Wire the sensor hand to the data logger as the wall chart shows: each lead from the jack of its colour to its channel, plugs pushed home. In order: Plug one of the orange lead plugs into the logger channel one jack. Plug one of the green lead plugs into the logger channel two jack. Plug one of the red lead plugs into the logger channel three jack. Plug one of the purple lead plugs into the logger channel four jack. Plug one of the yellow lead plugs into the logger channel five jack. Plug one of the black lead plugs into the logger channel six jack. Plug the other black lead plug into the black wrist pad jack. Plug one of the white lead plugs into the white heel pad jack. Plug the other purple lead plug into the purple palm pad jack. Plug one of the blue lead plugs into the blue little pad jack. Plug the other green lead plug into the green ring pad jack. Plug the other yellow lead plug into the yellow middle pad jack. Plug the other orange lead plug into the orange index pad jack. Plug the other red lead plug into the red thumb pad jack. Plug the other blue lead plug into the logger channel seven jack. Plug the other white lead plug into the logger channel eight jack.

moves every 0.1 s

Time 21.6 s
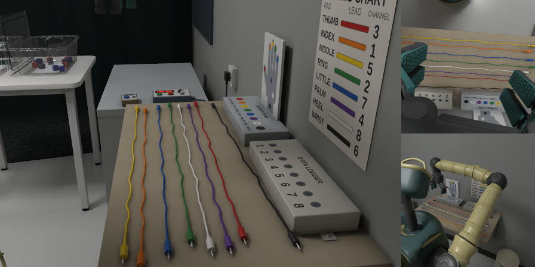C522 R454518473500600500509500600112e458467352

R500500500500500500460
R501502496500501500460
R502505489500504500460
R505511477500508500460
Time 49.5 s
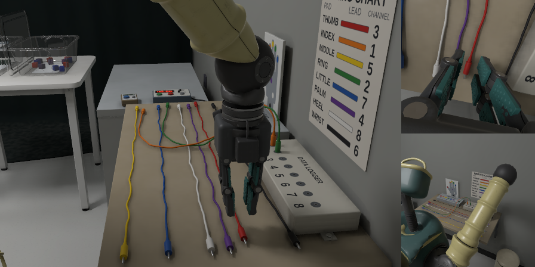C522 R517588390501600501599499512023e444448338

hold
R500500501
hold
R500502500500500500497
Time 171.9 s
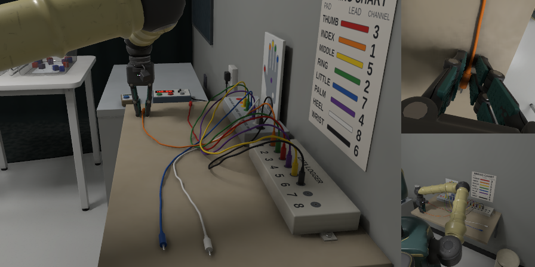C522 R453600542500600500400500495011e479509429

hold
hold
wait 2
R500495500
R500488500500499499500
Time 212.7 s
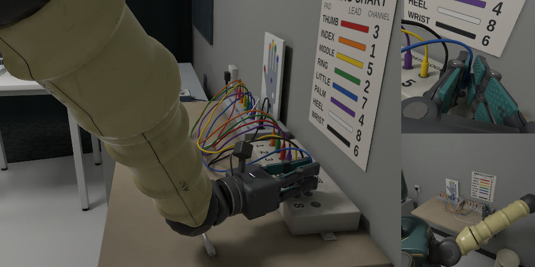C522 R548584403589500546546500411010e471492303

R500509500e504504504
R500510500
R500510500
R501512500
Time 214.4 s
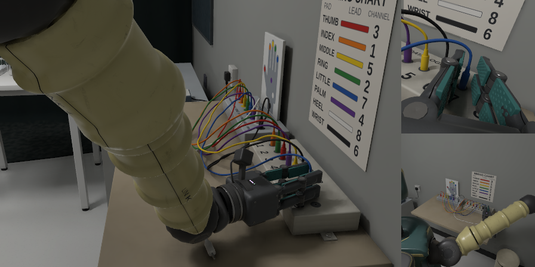C522 R548587403589500546546500411022e472494304

R494498498
R487494494498500500500
R480487488493500500500e486476494
R477481485489500500500e481461500
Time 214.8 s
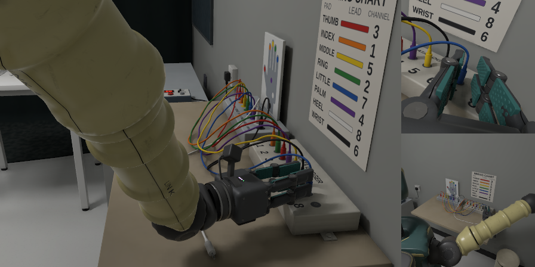C522 R543584399589502546546496411022e468489301

R479481487485501501500
R482486489482502502500
R485493491481502502500
R487498492480502503500
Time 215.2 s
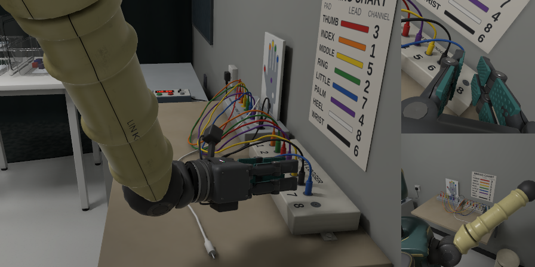C522 R534578394589517542545472415022e461468309

R487501493480501504500e491455544
R487501495481501505500
R486501495481501507500
R486502494481501508500
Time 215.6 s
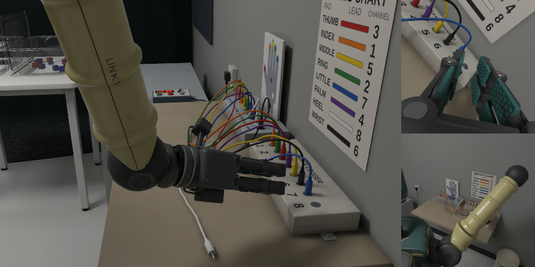C522 R529579391587535534548453426022e456450326

R486501493482500509500
R486501494483499510500e478465550
R485501494484498511500e477468549
R485501495485497512500e476471543
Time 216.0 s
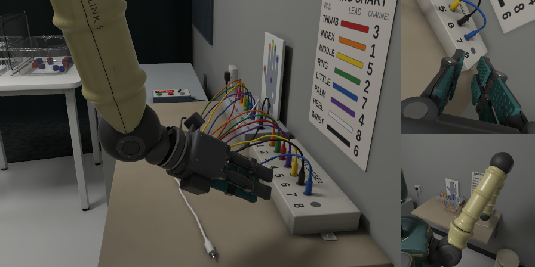C522 R522580388580554526557444440022e447436346

R486501494485496513500e475475538
R486502494486495514500e476479534
R486502495487494515500
R486501495488492515500
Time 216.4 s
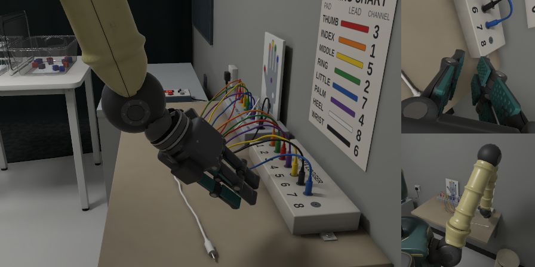C522 R516580386565573519572447456022e437427359

R487501495489491514500
R487501494490491514500
R488501495490490515500
R488500496491489515500
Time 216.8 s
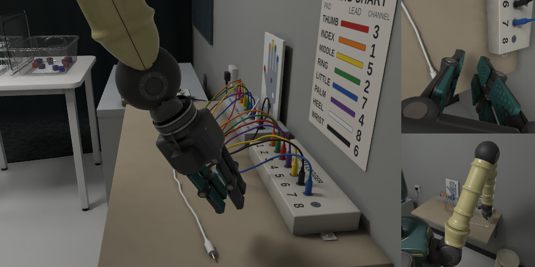C522 R512581383549586516586456473022e432423360

R488501496492489514500
R489501496492488513500
R488501496492487513500
R489501496493487513500
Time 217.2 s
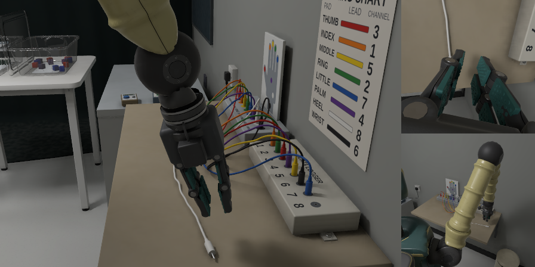C522 R506581381526596510597475497022e431423355

R490503496493487513500e508507483
R492507497493487512500e513509487
R494513498493486512500e519512494
R497516499494487511500
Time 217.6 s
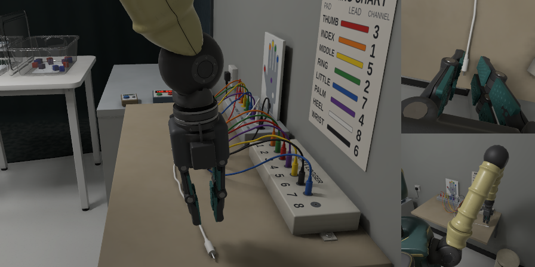C522 R503585379507600503598493518022e436427350

R499514500496490508500
R499510500497493505500
R499505501
hold
